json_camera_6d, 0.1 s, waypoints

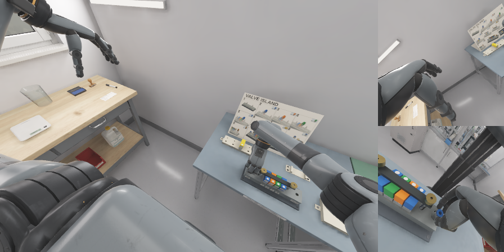R 338 222 671, 0 67 74, -54 63 -57, 19, tips 16 30 123, 25 67 124, 6 64 122, -13 40 65. L -295 -195 409, 0 68 73, -51 63 -58, 96, tips 17 13 122, 29 -106 123, 6 -107 125, -18 -107 121. Base. Camera 720, 0 -68 -74
{"right": {"position": [0.338, 0.222, 0.671], "rotation": [0.843, 0.399, -0.361, -0.538, 0.625, -0.565], "gripper": 0.019, "thumb": [0.016, 0.030, 0.123], "index": [0.025, 0.067, 0.124], "middle": [0.006, 0.064, 0.122], "ring": [-0.013, 0.040, 0.065]}, "left": {"position": [-0.295, -0.195, 0.409], "rotation": [0.860, 0.375, -0.346, -0.510, 0.632, -0.584], "gripper": 0.096, "thumb": [0.017, 0.013, 0.122], "index": [0.029, -0.106, 0.123], "middle": [0.006, -0.107, 0.125], "ring": [-0.018, -0.107, 0.121]}, "base": [0.000, 0.000, 0.000]}

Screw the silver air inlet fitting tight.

{"right": {"position": [0.338, 0.223, 0.670], "rotation": [0.995, 0.067, -0.069, -0.096, 0.736, -0.670], "gripper": 0.015, "thumb": [0.017, 0.031, 0.123], "index": [0.025, 0.063, 0.124], "middle": [0.006, 0.063, 0.124], "ring": [-0.013, 0.041, 0.066]}, "left": {"position": [-0.294, -0.194, 0.406], "rotation": [0.860, 0.376, -0.345, -0.510, 0.632, -0.583], "gripper": 0.096, "thumb": [0.017, 0.013, 0.122], "index": [0.029, -0.106, 0.123], "middle": [0.006, -0.107, 0.125], "ring": [-0.018, -0.107, 0.121]}, "base": [0.000, 0.000, 0.000]}
